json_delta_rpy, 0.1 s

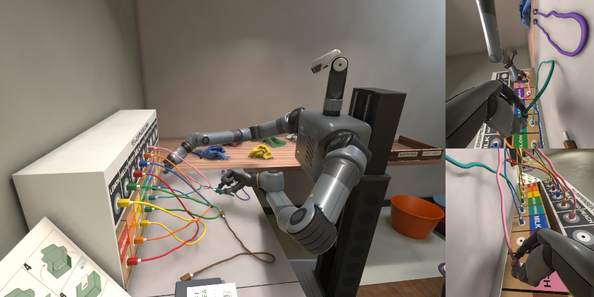R 746 -169 73, 70 -1 -72, 20 96 18, 3, tips 17 33 123, 25 59 125, 6 45 63, -14 43 57. L 474 56 89, 86 27 -44, -43 85 -32, 1, tips 16 -34 123, 25 -59 124, 6 -45 64, -14 -43 56. Base. Camera 481 912 567, -1 -94 -33, -100 1 1

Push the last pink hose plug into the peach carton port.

{"right": {"position": {"x": 1.1, "y": -0.3, "z": -0.1}, "rotation": {"roll": 0.1, "pitch": -0.2, "yaw": 1.0}, "grip": 0.01}, "left": {"grip": 0.00}}
